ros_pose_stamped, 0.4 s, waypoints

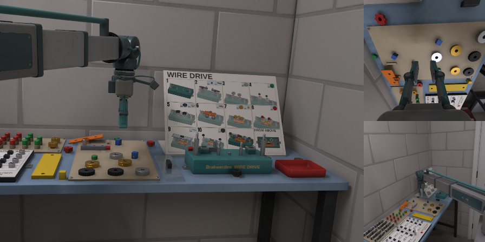R 725 -358 101, -1 0 -100, -100 0 1, 27. Base. Camera -416 -306 331, 96 -20 -19, -19 -98 6
pose: {position: {x: 0.7252, y: -0.3576, z: 0.1014}, orientation: {x: 0.709, y: -0.705, z: -0.001, w: 0.004}}
gripper: {position: 0.0274}
base: {forward: 0.0000, left: 0.0000, turn_left: 0.000}

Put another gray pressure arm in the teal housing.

pose: {position: {x: 0.7643, y: -0.2549, z: 0.0767}, orientation: {x: 0.709, y: -0.705, z: -0.002, w: 0.002}}
